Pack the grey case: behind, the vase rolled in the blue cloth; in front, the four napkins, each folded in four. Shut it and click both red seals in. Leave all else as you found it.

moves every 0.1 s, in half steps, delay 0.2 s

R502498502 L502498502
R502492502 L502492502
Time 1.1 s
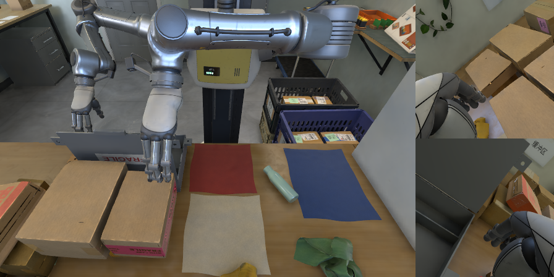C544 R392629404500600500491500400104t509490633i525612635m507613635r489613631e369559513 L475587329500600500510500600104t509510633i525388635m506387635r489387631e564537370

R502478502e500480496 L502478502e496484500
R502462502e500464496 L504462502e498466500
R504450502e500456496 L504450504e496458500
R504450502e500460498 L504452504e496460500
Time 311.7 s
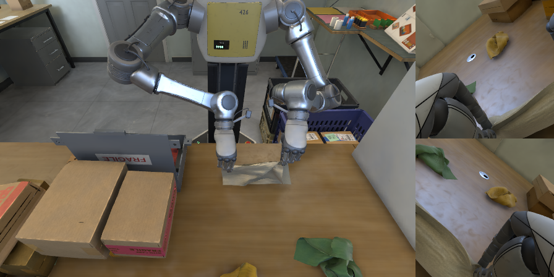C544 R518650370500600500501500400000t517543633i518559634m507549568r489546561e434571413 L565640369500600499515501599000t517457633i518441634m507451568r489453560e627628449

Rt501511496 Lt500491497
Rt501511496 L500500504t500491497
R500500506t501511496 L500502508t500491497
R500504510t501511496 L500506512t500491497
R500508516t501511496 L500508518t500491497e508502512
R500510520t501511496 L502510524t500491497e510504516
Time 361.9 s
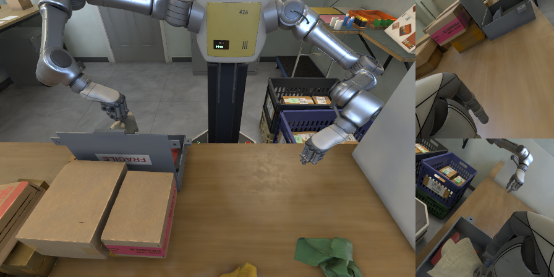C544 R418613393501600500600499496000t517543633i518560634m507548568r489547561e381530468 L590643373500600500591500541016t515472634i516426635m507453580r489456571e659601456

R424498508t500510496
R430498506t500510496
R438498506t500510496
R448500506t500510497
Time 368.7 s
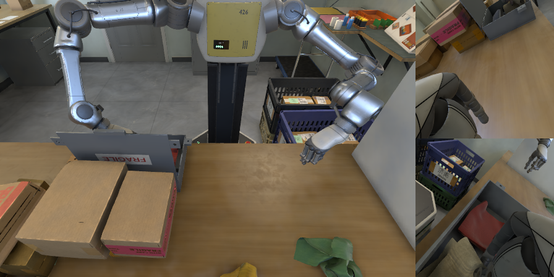C544 R423658395500600500600500496000t517543633i518560634m507548568r489547561e383551455 L590643373500600500591500541016t515472634i516426635m507453580r489456571e659601456

R520514502t500510497
R520510500t500510497
R520506500t500510496
R520504502t500510496
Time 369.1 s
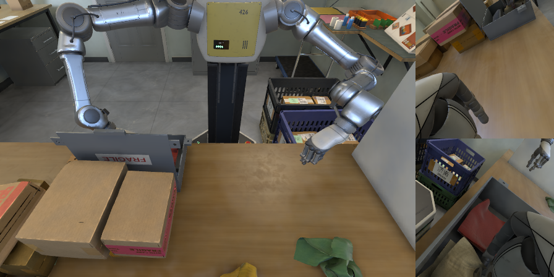C544 R427661395500600500600500496000t517544633i518560634m507548568r489547561e384554453 L590643373500600500591500541016t515472634i516426635m507453580r489456571e659601456

R518502502t500510496
R514500502t500510497
R512498502t500510497
R508498502t500510496
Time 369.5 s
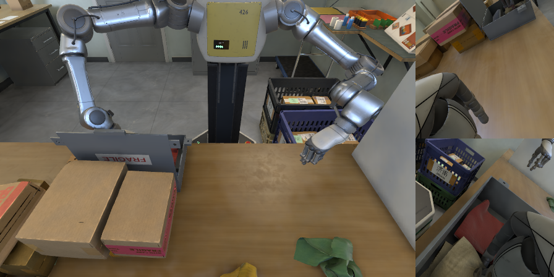C544 R431662395500600500600500496000t517543633i518560634m507548568r489547561e385554452 L590643373500600500591500541016t515472634i516426635m507453580r489456571e659601456

Rt500509496
Rt500509496
Rt500510497i501491497
Rt500510497
Rt500510497
Rt501510497
Rt501510496
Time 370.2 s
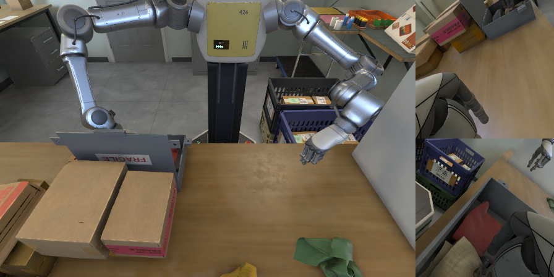C544 R432662395500600500600500496000t518544633i518560634m507548568r489547561e385554452 L590643373500600500591500541016t515472634i516426635m507453580r489456571e659601456

R500500500t501510496i502490497
Rt501510496
R500498502t501510497
Rt500511496
Rt501511496i501490496
Rt501511496
R502498500t501511496
R504498498t501511496
R508496498t501511496
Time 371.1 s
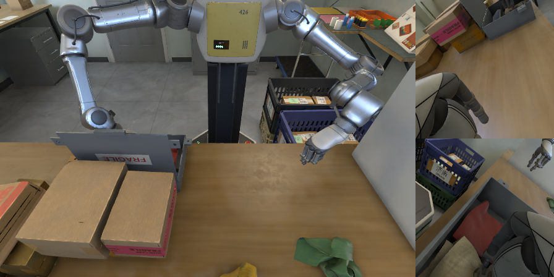C544 R432662394500600500600500496000t517544633i518560634m507548568r489547561e385554452 L590643373500600500591500541016t515472634i516426635m507453580r489456571e659601456

R508494498t501511496
R508494496t501511496
R508496496t501511496
R506496498t501511496
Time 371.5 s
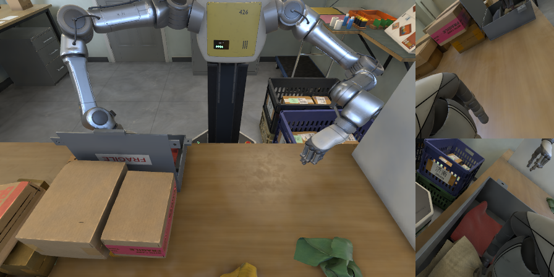C544 R433662393500600500600500496000t517544633i518560634m507548568r489547561e386554451 L590643373500600500591500541016t515472634i516426635m507453580r489456571e659601456

R504496500t501511496
Rt501511496
Rt501511496
Rt501511496
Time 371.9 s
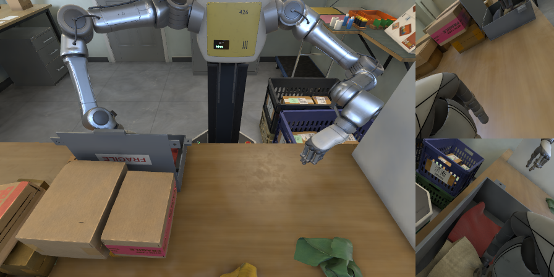C544 R434661393500600500600500496000t517544633i518560634m507548568r489547561e386554450 L590643373500600500591500541016t515472634i516426635m507453580r489456571e659601456

Rt501511496
Rt501511496
R502498502t501510497i502491497
R506498502t500504499i501495499m500500503r500498504
R510496502t499495500i499503500m500497507r500499506
R512496502t498490501i498508501m500499511r500497508
R512496502t499493501i499506501r500498507
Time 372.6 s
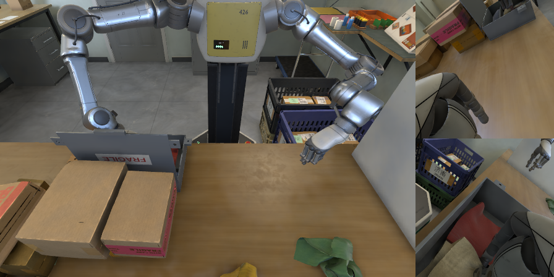C544 R435661393500600500600500496000t517543633i518560634m507547571r489545564e386554450 L590643373500600500591500541016t515472634i516426635m507453580r489456571e659601456

R512498502t499494501i499506501
R512498502m499500502
R512496500t499494500i499506500
R512496500t500498500i500501500
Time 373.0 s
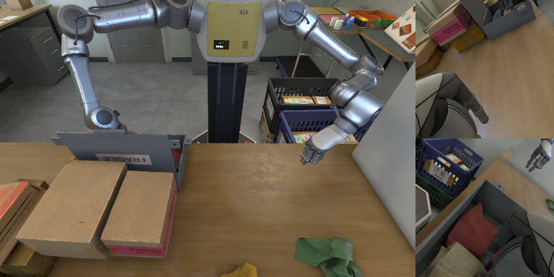C544 R437661393500600500600500496008t516534635i516568636m507547580r489543571e387554449 L590643373500600500591500541016t515472634i516426635m507453580r489456571e659601456

R512496500t500496500i500504500
R512496500t500499500i500502500
R512496502t499496500i499505500
R508496502t499496500i499505500
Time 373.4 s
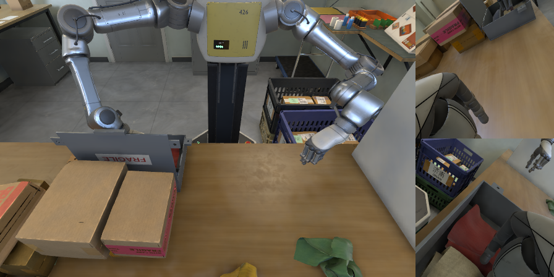C544 R440660392500600500600500496013t515530634i517571635m506547581r489543571e388553448 L590643373500600500591500541016t515472634i516426635m507453580r489456571e659601456

Ri500504500
R502498502
hold
hold
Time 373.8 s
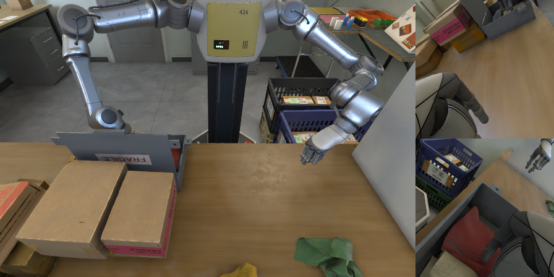C544 R441660392500600500600500496019t514526635i517576635m506547581r489543571e388553448 L590643373500600500591500541016t515472634i516426635m507453580r489456571e659601456

R500492502
R500486502
R500478502
R500470502
R498462502e502474500
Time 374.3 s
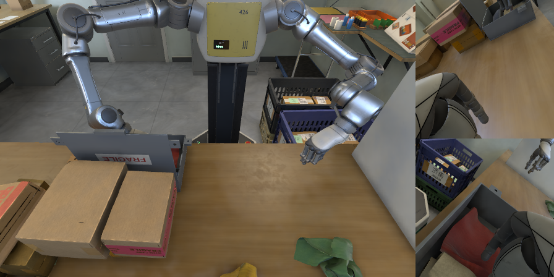C544 R441658392500600500600500496019t514526635i517576635m506547581r489543571e387552448 L590643373500600500591500541016t515472634i516426635m507453580r489456571e659601456

R498456502
R498454502500502500500
R496454500500504500500
R488454500500506500500
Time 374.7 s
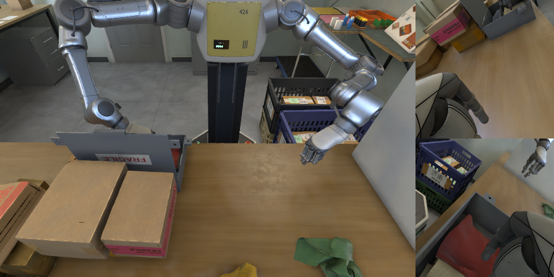C544 R441650392500600500600500496019t514526635i517576635m506547581r489543571e387545451 L590643373500600500591500541016t515472634i516426635m507453580r489456571e659601456

R482452500500506500500
R476452500500506500500
R470452500502506500500
R462450498502506500500
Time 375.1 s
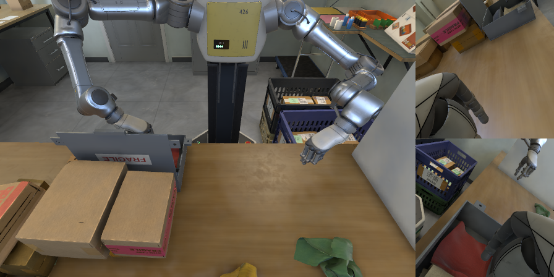C544 R438640392500600500600500491019t514526635i517576635m506547581r489543571e385539456 L590643373500600500591500541016t515472634i516426635m507453580r489456571e659601456

R456450496500506500500
R452448494500506500500
R450448496500506500500
R452454496500506500500
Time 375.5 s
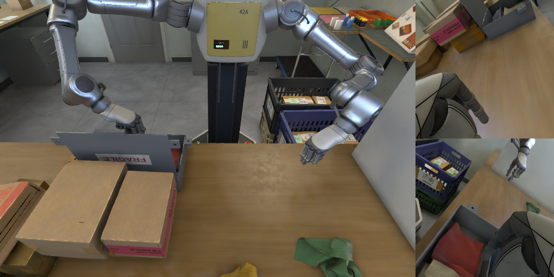C544 R429630391500600500599500487019t514526635i517576635m506547581r489543571e382535462 L590643373500600500591500541016t515472634i516426635m507453580r489456571e659601456

R456460496500506500500
R464468496
R476476498500502502500
R488488500
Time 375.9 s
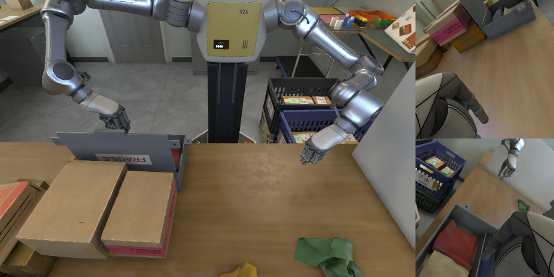C544 R419620390501600500598499482019t514526635i517576635m506547581r489543571e381532467 L590643373500600500591500541016t515472634i516426635m507453580r489456571e659601456

R496496502
hold
hold
L498496494500494500500
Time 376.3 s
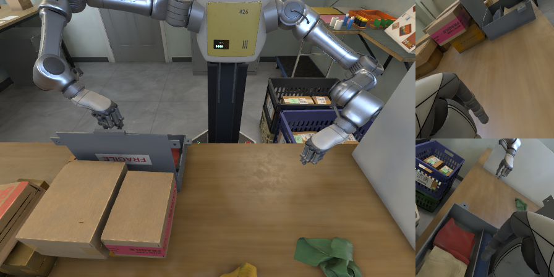C544 R416619390500600500598500482019t514526635i517576635m506547581r489543571e381532468 L590643373500600500591500541016t515472634i516426635m507453580r489456571e659601456

L494492486500490500500t500501500i500499500
L490490474500484500500
L488488466500478500500
L486488458498472500500
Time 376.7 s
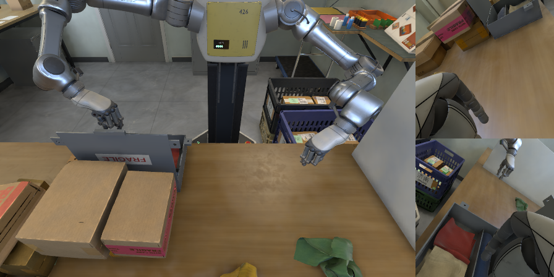C544 R416619390500600500598500482019t514526635i517576635m506547581r489543571e381532467 L589642370500600501588500548017t515473634i516426635m507453580r489456571e658601453

L482486452498470500500t500501500i500499500
L482488452498468500500
L482490452498468498500t500501500i500499500
L482492452498468498500
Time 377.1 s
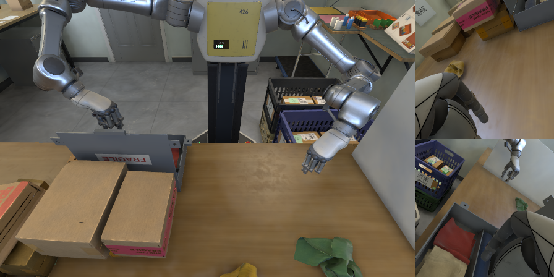C544 R416619390500600500598500482019t514526635i517576635m506547581r489543571e381532467 L585640360500600501575500566018t515474634i516425636m507453580r489456571e652604447

L484492450498468500500t500501500i500499500
L484494450498468500500
L484496452498468500500t500501500i500499500
L482498452500468500500t500501500
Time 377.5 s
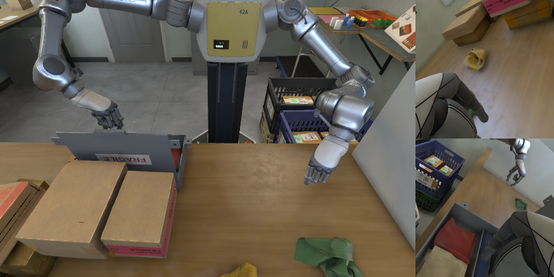C544 R416619390500600500598500482019t514526635i517576635m506547581r489543571e381532468 L581638349500600500558500582020t514474634i516424636m507453580r489456571e644606440

L484498450500468500500t500501500i500499500
L484498450498468498500
L484498450498468498500
L484502448498468500500
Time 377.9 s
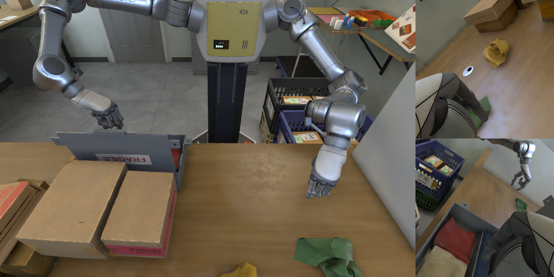C544 R416619390500600500598500482019t514526635i517576635m506547581r489543571e381532468 L577638337500600501537499593021t514475634i517423636m507453580r489456571e633608433

L484506444498468500500
L484510442498468498500
L484514442498468498500
L484516444498468498500
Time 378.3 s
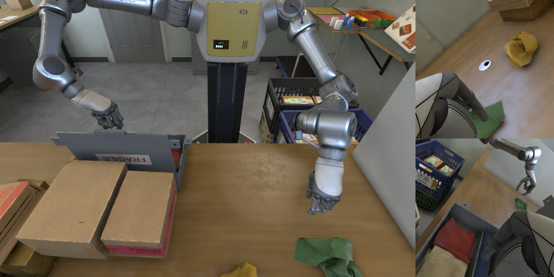C544 R416619390500600500598500482019t514526635i517576635m506547581r489543571e381532468 L573640325499600501514499599021t514475634i517423636m507453580r489456571e620607425

L484518446498468500500
L486518450498468500500
L488520454498468498500
L492520462498468498500
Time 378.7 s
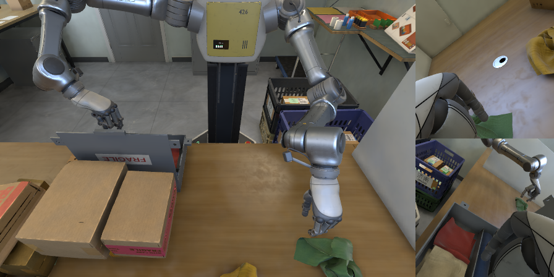C544 R416619390500600500598500482019t514526635i517576635m506547581r489543571e381532468 L569644313499600501490499599021t514475634i517423636m507453580r489456571e605605418

L494522470498468498500
L500522478498476500500
L506522486498484500500
L510524490498488500500
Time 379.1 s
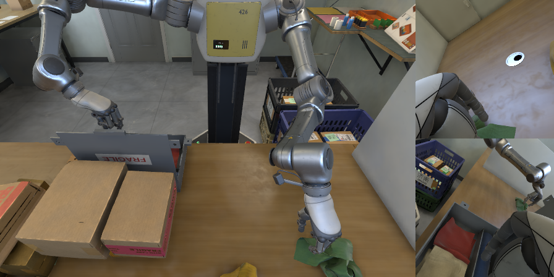C544 R416619390500600500598500482019t514526635i517576635m506547581r489543571e381531468 L567649306499600501469499595021t514475634i517423636m507453580r489456571e591600413

L512524494498492498500
L510516498498494498500
L508508500
L506504502
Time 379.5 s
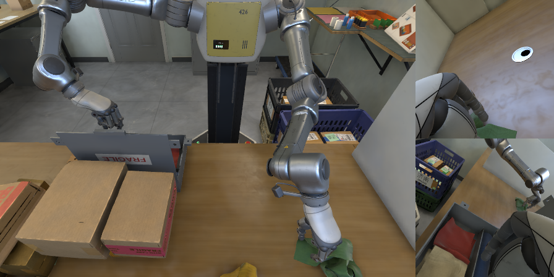C544 R416619390500600500598500482019t514526635i517576635m506547581r489543571e381531468 L569654303500600500462500592021t514475634i517423636m507453580r489456571e586599413

hold
hold
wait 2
L502498506
L504498506
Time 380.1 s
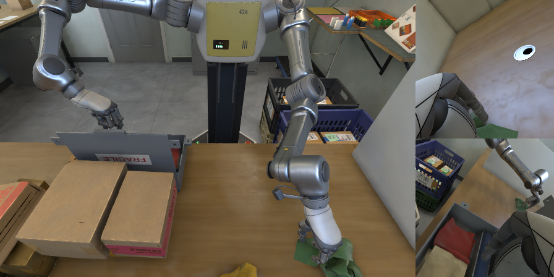C544 R416619390500600500598500482019t514526635i517576635m506547581r489543571e381531468 L569655303500600500462500592021t514475634i517423636m507453580r489456571e585599413

L504496506
hold
hold
hold
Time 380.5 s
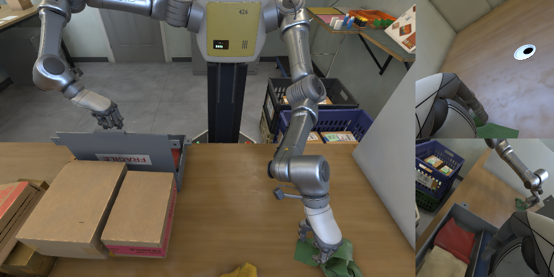C544 R416619390500600500598500482019t514526635i517576635m506547581r489543571e381531468 L570654303500600500462500592021t514475634i517423636m507453580r489456571e586599413

L504502504
L504506504
L504510504
L502512504
L504516506
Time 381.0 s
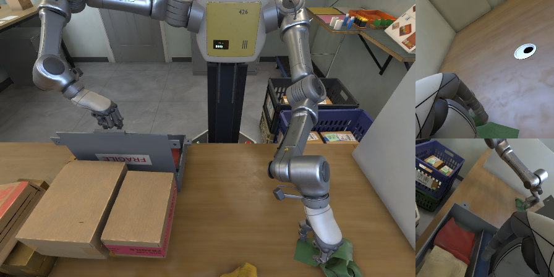C544 R416619390500600500598500482019t514526635i517576635m506547581r489543571e381531468 L570656303500600500462500592021t514475634i517423636m507453580r489456571e586600413

L506518506
L504518504
L504514504
L504510506
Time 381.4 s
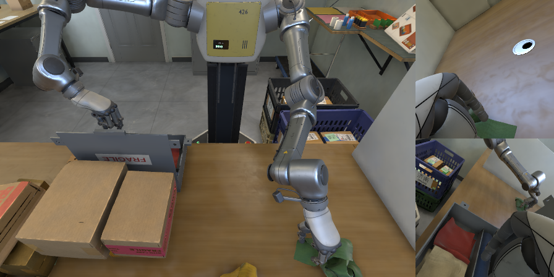C544 R416619390500600500598500482019t514526635i517576635m506547581r489543571e381531468 L570660303500600500462500592021t514475634i517423636m507453580r489456571e584600413

L504506506
hold
L502498504
hold
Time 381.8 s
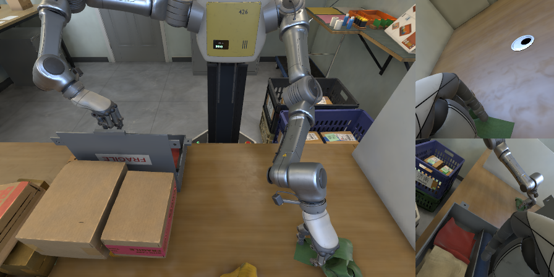C544 R416619390500600500598500482019t514526635i517576635m506547581r489543571e381531468 L571662304500600500462500592021t514475634i517423636m507453580r489456571e584601413

hold
L502500506
L502502506
L502504504
